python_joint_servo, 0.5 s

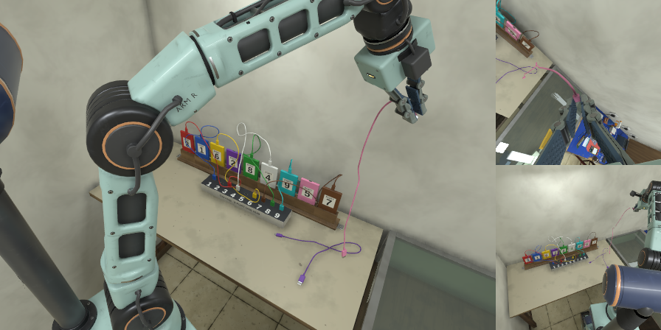R joints 15 4 -7 67 -1 68 -92, 551 -211 613, 60 -26 -76, 72 -25 65, 11. Torso joints 346. Base. Camera -33 -328 865, 57 53 -62, 70 -71 3
arm.servo_j([0.262, 0.072, -0.123, 1.166, -0.010, 1.192, -1.601])
arm.gripper.move(0.011)
torso.move(0.346)
base.move(0.000, 0.000, 0.000)

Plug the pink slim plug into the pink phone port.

arm.servo_j([0.263, 0.042, -0.131, 1.026, 0.006, 1.389, -1.454])
arm.gripper.move(0.000)
